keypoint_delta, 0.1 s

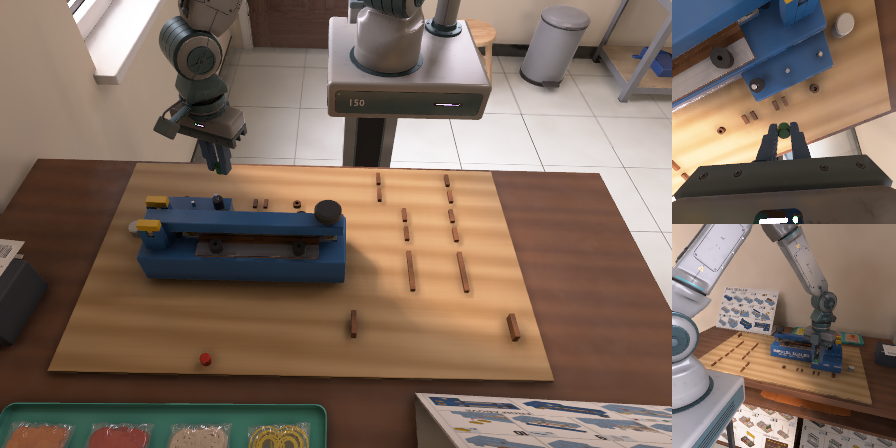R -197 553 584, 0 100 0, -94 0 35, 17. Base. Camera 646, 2 77 63, 100 -3 0

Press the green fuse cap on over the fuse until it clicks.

R503474449491500503508500497
